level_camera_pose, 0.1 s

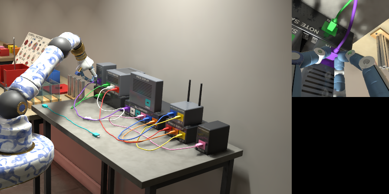R -256 534 2098, 35 86 36, -66 -5 75, 8, tips 0 -26 145, 4 1 145, -5 1 146. Base. Camera 653, 2 28 96, 100 -6 0
R436633774535586536434495575008t500500500i500500500m500500500 B500500500

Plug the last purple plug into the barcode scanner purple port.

R437634774534587536434495575025t500521491i473485476m530485474
